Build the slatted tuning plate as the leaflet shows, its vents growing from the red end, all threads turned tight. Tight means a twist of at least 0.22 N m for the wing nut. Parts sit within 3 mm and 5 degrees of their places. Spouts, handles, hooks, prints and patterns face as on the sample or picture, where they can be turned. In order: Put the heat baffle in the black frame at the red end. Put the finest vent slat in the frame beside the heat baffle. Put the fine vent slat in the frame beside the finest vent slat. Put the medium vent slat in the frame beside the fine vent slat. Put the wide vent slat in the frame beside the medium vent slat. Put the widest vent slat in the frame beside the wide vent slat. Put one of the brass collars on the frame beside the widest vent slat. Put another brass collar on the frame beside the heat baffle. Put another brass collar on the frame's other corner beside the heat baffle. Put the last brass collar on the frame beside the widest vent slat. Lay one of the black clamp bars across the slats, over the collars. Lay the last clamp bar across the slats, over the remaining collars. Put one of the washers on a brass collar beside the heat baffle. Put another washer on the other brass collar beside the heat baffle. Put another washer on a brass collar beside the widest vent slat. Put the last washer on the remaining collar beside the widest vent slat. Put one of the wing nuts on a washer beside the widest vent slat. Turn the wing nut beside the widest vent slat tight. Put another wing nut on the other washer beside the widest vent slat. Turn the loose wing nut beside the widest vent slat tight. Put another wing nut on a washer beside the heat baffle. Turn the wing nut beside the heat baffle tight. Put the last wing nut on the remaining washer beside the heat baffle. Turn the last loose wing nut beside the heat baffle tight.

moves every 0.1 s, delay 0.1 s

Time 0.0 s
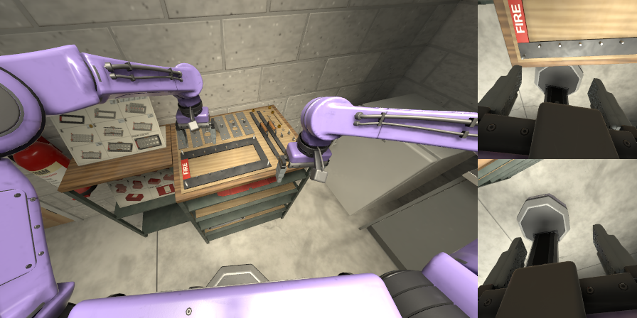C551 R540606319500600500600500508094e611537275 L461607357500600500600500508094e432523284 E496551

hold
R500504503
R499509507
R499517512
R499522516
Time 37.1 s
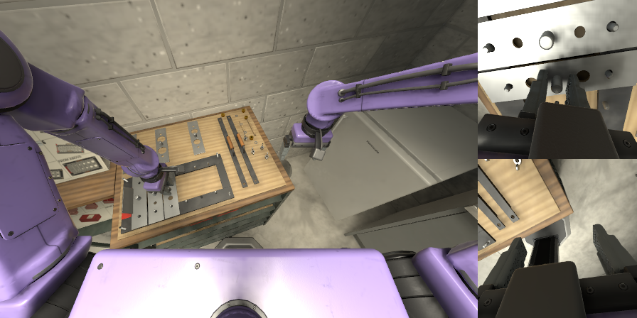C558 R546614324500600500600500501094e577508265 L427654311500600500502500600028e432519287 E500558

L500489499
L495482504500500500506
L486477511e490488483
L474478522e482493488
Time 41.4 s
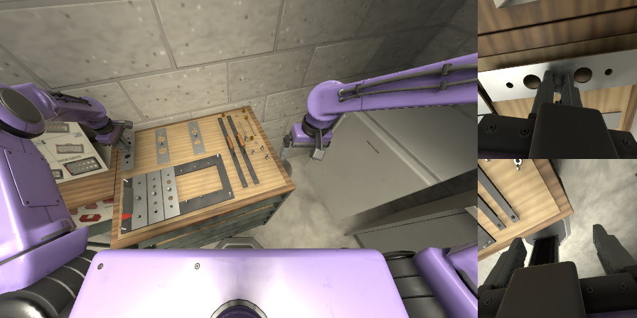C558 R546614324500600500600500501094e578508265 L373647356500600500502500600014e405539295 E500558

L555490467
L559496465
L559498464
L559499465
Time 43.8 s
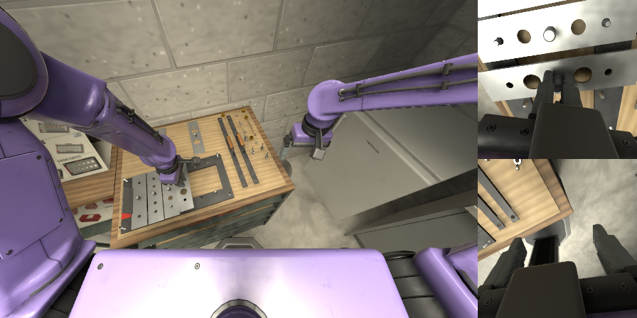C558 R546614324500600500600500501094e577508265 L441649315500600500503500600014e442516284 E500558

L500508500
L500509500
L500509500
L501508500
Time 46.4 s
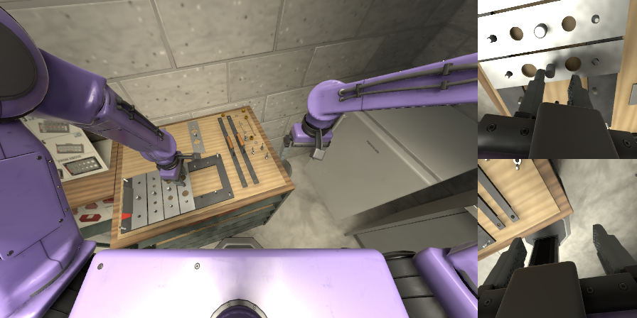C558 R546614325500600500600500501094e577508266 L442644322500600500503500600034e443515283 E500558

L501496561
L501499563500499501500
L501500563
L502500562
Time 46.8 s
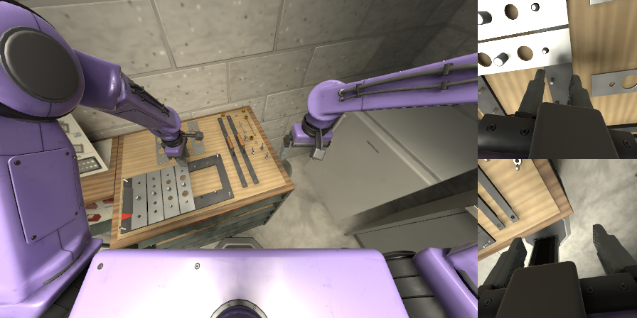C558 R546614324500600500600500501094e577508265 L442643343500600499502501600034e445523291 E500558

L502499561
L501500561
L501500561
L501501559
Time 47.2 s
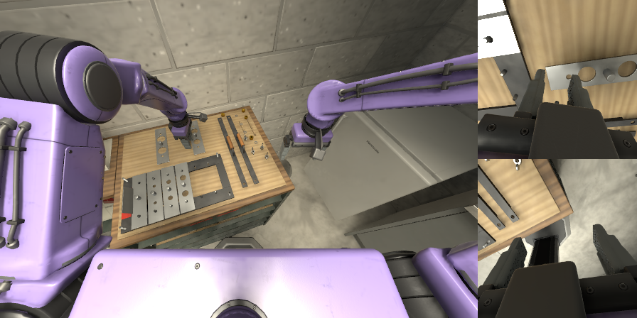C558 R546614324500600500600500501094e577508265 L442643365499600499502501600034e444535301 E500558

L501500552
L501502541
L500504527
L500507515
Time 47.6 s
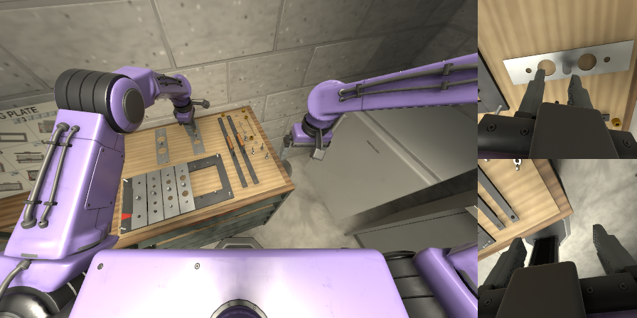C558 R546614324500600500600500501094e577508265 L443644381499600499502501600034e443548307 E500558

hold
hold
hold
hold
L500507501
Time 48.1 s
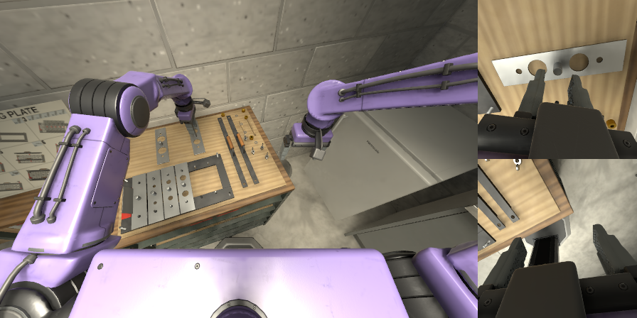C558 R546614324500600500600500501094e577508265 L443645382499600500502500600034e442551308 E500558

L500515501
L500524501500500499500
L500526501
L499522500
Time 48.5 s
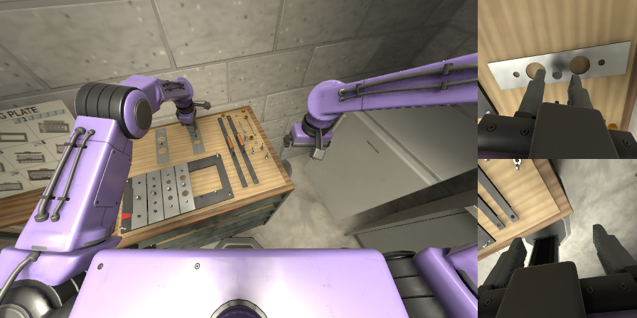C558 R546614324500600500600500501094e577508265 L443650383500600500502500600034e442555310 E500558

L500516500
hold
hold
hold
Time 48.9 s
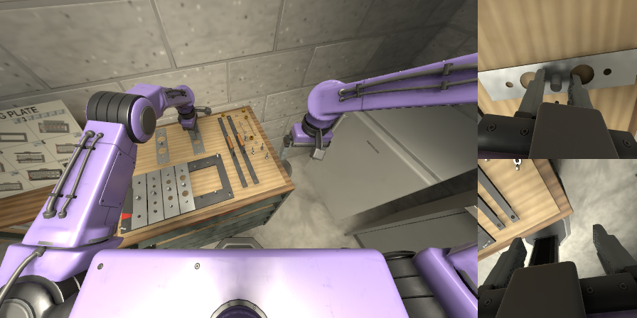C558 R546614324500600500600500501094e577508265 L443656383500600500502500600034e442558311 E500558

L500500500500500500466
hold
hold
hold
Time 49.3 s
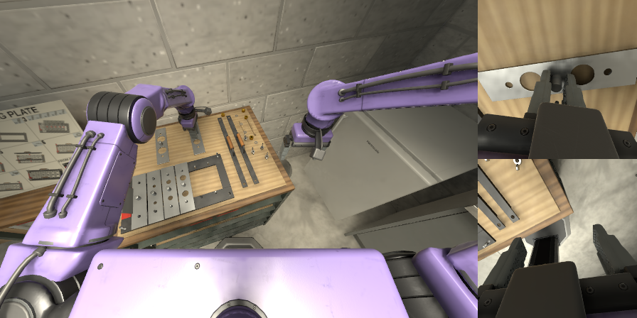C558 R546614324500600500600500501094e577508265 L443656383500600500502500600014e442558311 E500558

L500499499
L500492498
L501484495
L503476485
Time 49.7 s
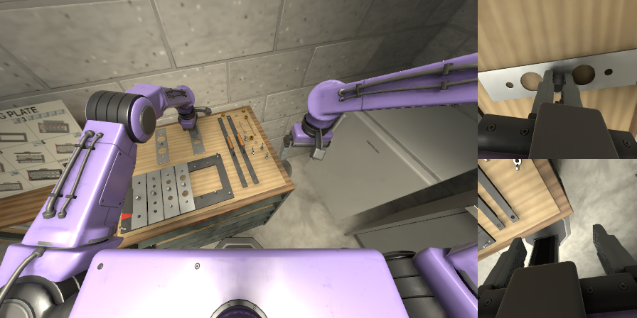C558 R546614324500600500600500501094e577508265 L443654382500600500502500600014e442556310 E500558

L506474471
L509478454
L511484443
L513491436e509452471
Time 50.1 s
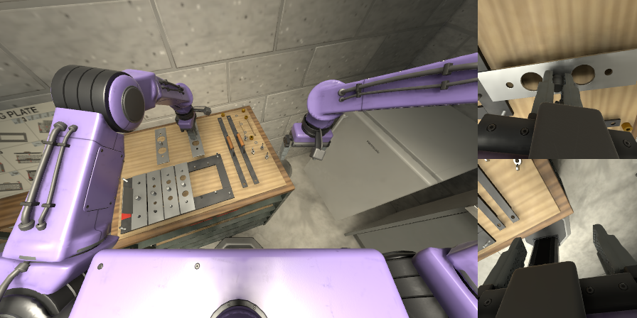C558 R546614324500600500600500501094e577508265 L445647369500600501502499600014e445539303 E500558

L513494434
L513496434
L512496434
L513497434
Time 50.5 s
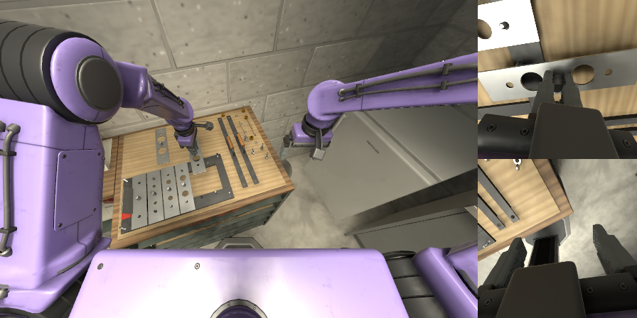C558 R546614324500600500600500501094e577508265 L450645346500600501502499600014e449525292 E500558

L513497436
L511498442
L509500451
L507504466
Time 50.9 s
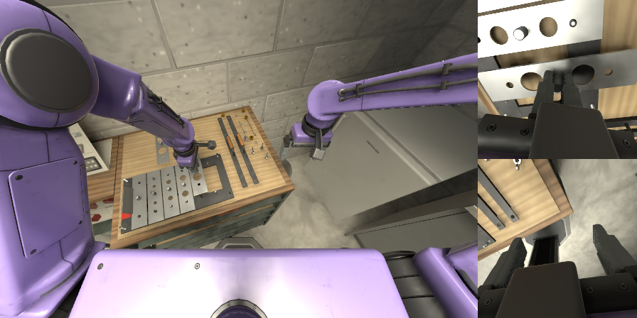C558 R546614324500600500600500501094e577508265 L454645326500600501502499600014e452517283 E500558

L505508479
L502507491
hold
hold
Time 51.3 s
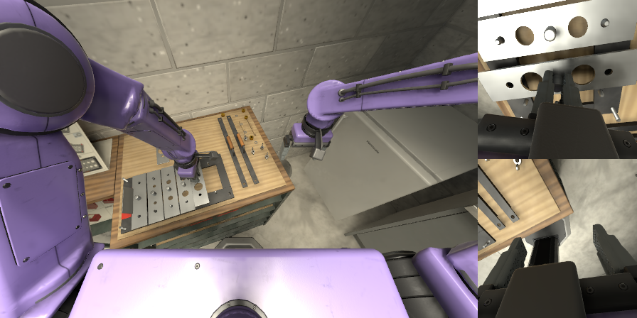C558 R546614324500600500600500501094e577508265 L455647320500600500502500600014e452517282 E500558

hold
L500502500
L500505500
L500508500
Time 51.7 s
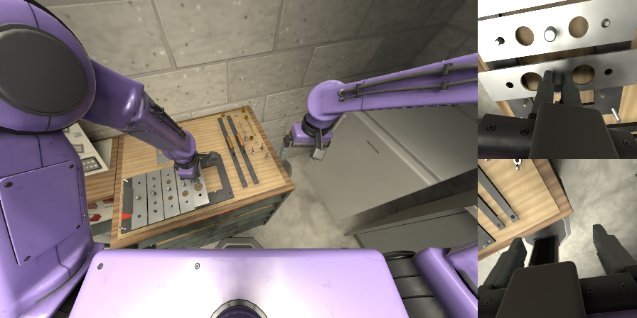C558 R546614324500600500600500501094e577508265 L455648320500600500502500600014e452518283 E500558

L500508500
L500509500
L500509500
L500509499
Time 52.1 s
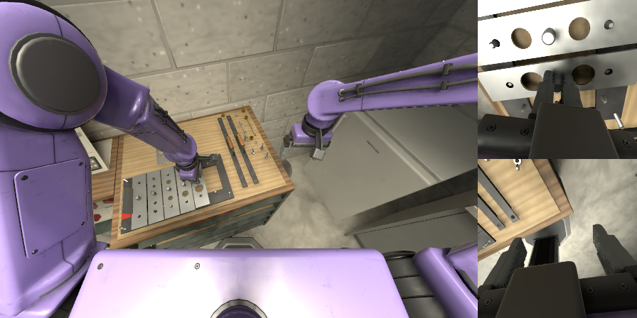C558 R546614324500600500600500501094e577508265 L455652320500600500502500600014e453520286 E500558

L500507499
L500504500
hold
hold
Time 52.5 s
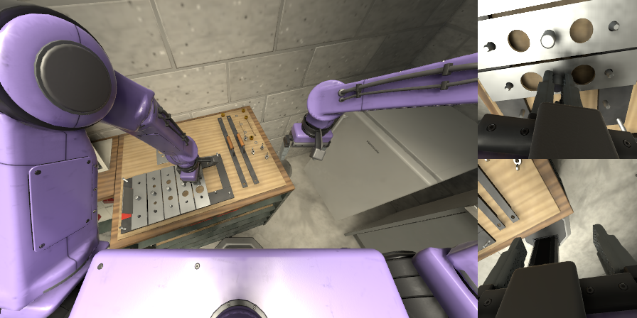C558 R546614324500600500600500501094e577508265 L455654320500600500502500600014e453522287 E500558

hold
L500500499500500500514
hold
hold
L500500500
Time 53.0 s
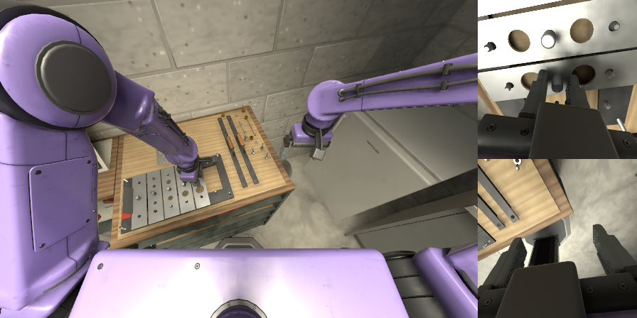C558 R546614324500600500600500501094e577508265 L455654320500600500502500600028e453522287 E500558

L500499500
L500493500
L499486501500500500506
L493478507
L484476515
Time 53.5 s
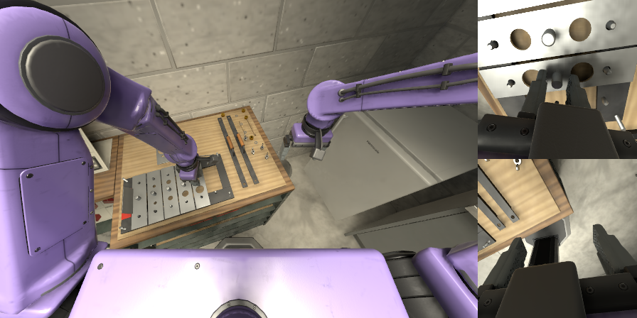C558 R546614324500600500600500501094e577508265 L455650321500600500502500600034e452519285 E500558

L471481528
L462490537
L456497543
L454500544
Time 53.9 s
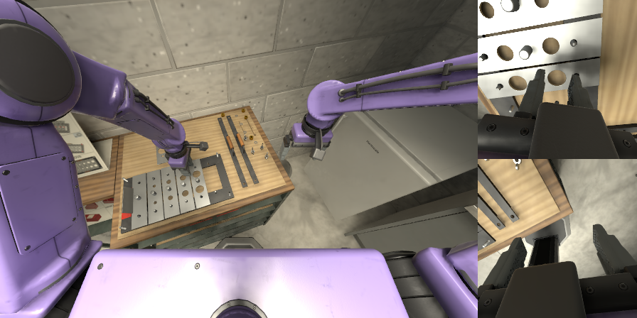C558 R546614324500600500600500501094e577508265 L443645332501600500502500600034e445519287 E500558

L454500544501500501500
L454500543
L455499543e471520519
L454500543
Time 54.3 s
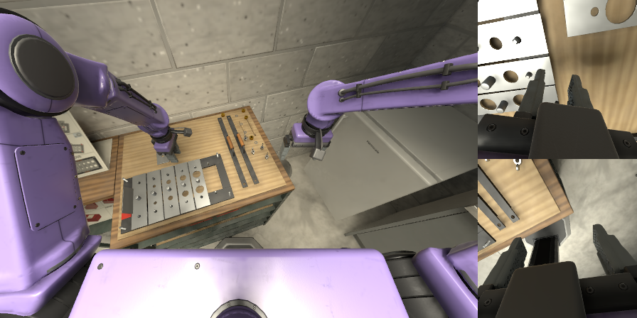C558 R546614324500600500600500501094e577508265 L429645345500600500502500600034e438524292 E500558

L454500544
L455500543
L460499539
L467499532
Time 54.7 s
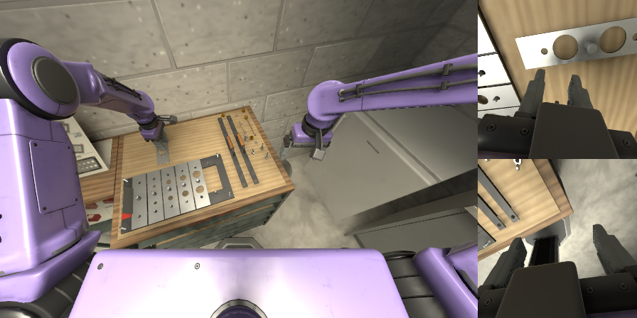C558 R546614324500600500600500501094e578508265 L411645362500600500502500600034e425535300 E500558

L476500523
L484500516
L492500509
hold
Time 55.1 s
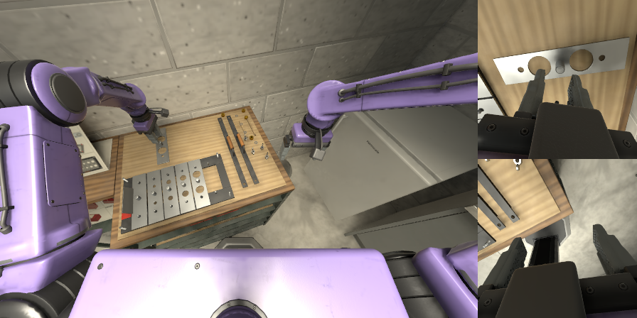C558 R546614324500600500600500501094e577508265 L404645369500600500502500600034e422541303 E500558

hold
hold
hold
hold
L500505500
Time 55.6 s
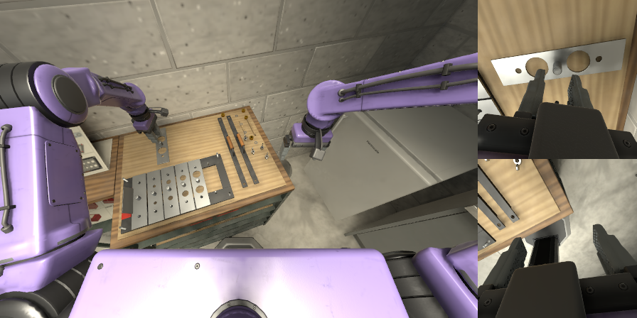C558 R546614324500600500600500501094e577508265 L403645369500600501502499600034e421541303 E500558

L500511500
L500517500499501500500
L499520500
L499520500
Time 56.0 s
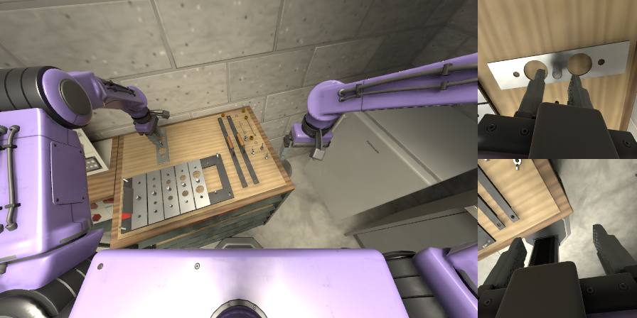C558 R546614324500600500600500501094e577508265 L403650369500600500503500600034e421545305 E500558

L500519500
L500514500
L501510500
L500505500
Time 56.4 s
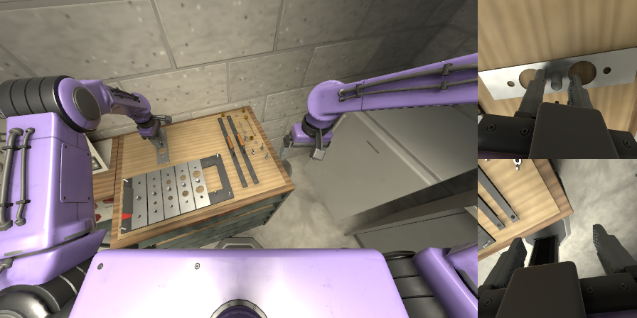C558 R546614324500600500600500501094e577508265 L403656369500600500503500600034e421548306 E500558

hold
hold
L500500500500500500466
hold
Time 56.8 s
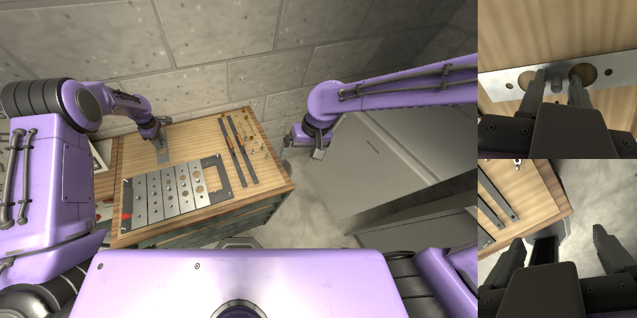C558 R546614324500600500600500501094e577508265 L403656369500600500503500600034e421549306 E500558

hold
hold
L500498500
L500492500
L502483499
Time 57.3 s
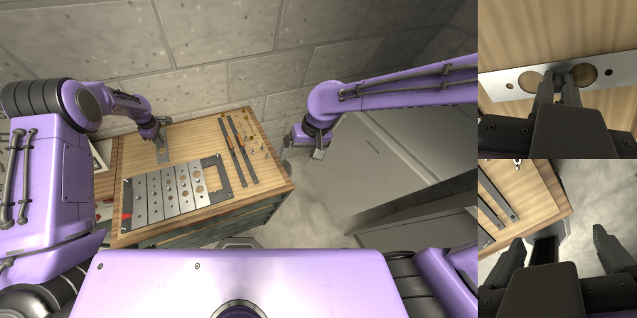C558 R546614324500600500600500501094e577508265 L403656369500600500503500600014e421549306 E500558

L508472495
L516466488
L529469480
L541477472
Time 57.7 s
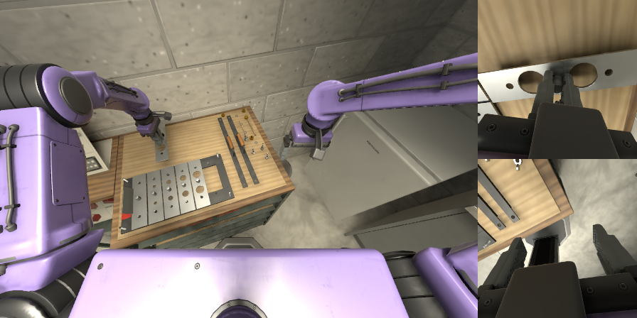C558 R546614324500600500600500501094e578508265 L407647367500600500503500600014e423542304 E500558

L549488466
L552495464
L553499463
L553499463
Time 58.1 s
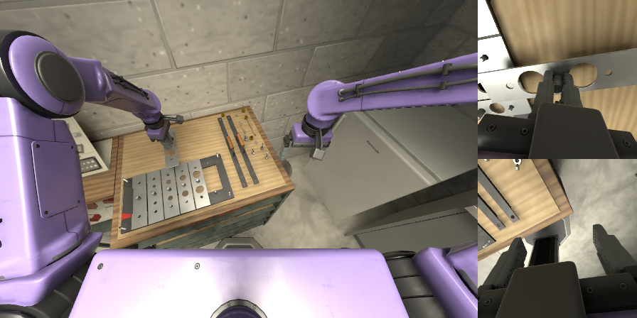C558 R546614324500600500600500501094e577508265 L423643356499600500503500600014e432530297 E500558

L553499463
L553499463
L553499463
L553499463
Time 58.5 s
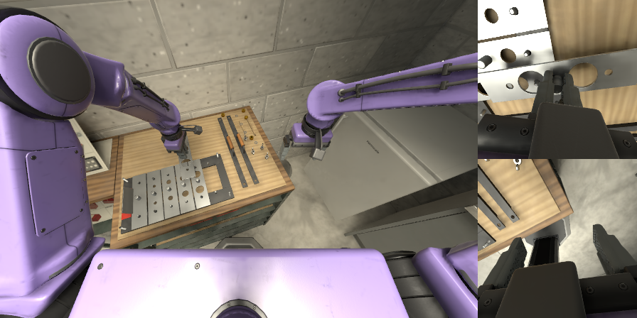C558 R546614324500600500600500501094e577508265 L444643342499600500503500600014e447522290 E500558

L552499464e525489480
L550500465e518491483
L544503469e509494488
L537506474e505498495
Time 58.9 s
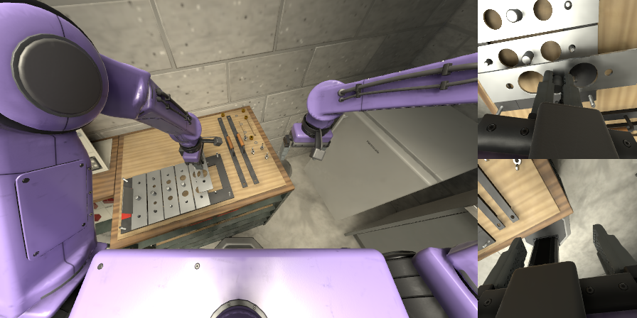C558 R546614324500600500600500501094e577508265 L462643329499600500503500600014e454519283 E500558

L525510483e502502502
L514511491e500505506
L505509496
hold
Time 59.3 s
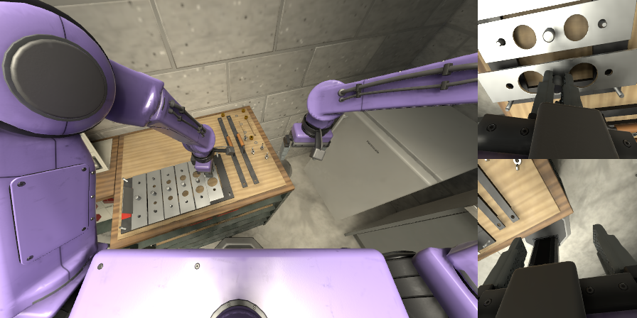C558 R546614324500600500600500501094e577508265 L469647325500600500503500600014e455520284 E500558

hold
hold
L501502500
L501506500
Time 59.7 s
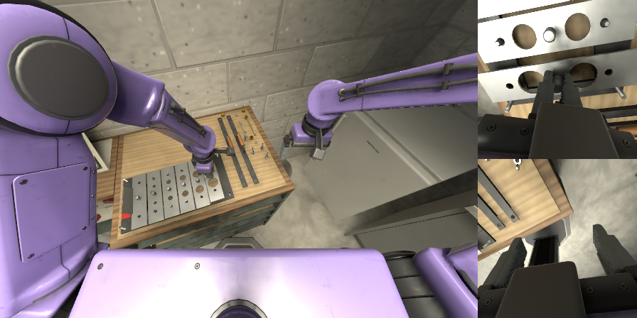C558 R546614324500600500600500501094e577508265 L469647325500600500503500600014e455520285 E500558

L501508500
L500508500501500499500
L500508500
L499509499
